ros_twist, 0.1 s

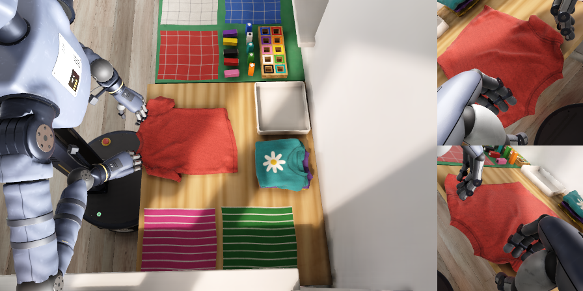R 191 -130 841, 4 24 -97, 85 50 16, 30, tips 15 26 124, 21 69 125, 4 71 125, -13 71 122, -28 73 109. L 191 41 835, -19 -13 -97, -92 36 13, 40, tips 15 -18 125, 21 -73 126, 4 -72 126, -13 -73 122, -28 -72 109. Base. Camera 487 -534 1985, 2 37 -93, 100 -3 1

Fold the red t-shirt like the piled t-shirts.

right_twist: {linear: {x: 0.031, y: 0.030, z: 0.014}, angular: {x: -0.07, y: 0.01, z: 0.26}}
right_gripper: {position: 0.032}
right_thumb: {thumb_x: 0.000, thumb_y: 0.000, thumb_z: 0.000}
right_index: {index_x: 0.000, index_y: 0.000, index_z: 0.000}
right_middle: {middle_x: 0.000, middle_y: 0.000, middle_z: 0.000}
right_ring: {ring_x: 0.000, ring_y: 0.000, ring_z: 0.000}
right_little: {little_x: 0.000, little_y: 0.000, little_z: 0.000}
left_twist: {linear: {x: 0.095, y: 0.029, z: 0.036}, angular: {x: 0.00, y: -0.12, z: -0.27}}
left_gripper: {position: 0.024}
left_thumb: {thumb_x: 0.000, thumb_y: -0.048, thumb_z: 0.000}
left_index: {index_x: 0.000, index_y: -0.020, index_z: 0.001}
left_middle: {middle_x: 0.000, middle_y: 0.024, middle_z: 0.001}
left_ring: {ring_x: 0.000, ring_y: -0.010, ring_z: 0.000}
left_little: {little_x: -0.001, little_y: 0.033, little_z: -0.001}
cmd_vel: {linear: {x: 0.000, y: 0.000}, angular: {z: 0.00}}
